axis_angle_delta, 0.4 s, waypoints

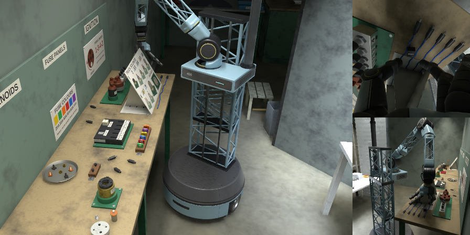R 43 -524 102, 18 21 -96, -75 66 0, 44, tips 0 -35 176, 30 124 158, 0 32 178, -30 124 158. Camera 1707 895 1003, -71 -48 -52, -57 82 2

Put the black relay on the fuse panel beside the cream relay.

position: 1.0 0.9 -6.3; rotation: -0.32 0.71 -0.63 0.1; gripper: 4.4; thumb: 0.0 0.0 0.0; index: 0.0 0.1 0.0; middle: 0.0 -0.1 0.0; ring: 0.0 0.1 0.0
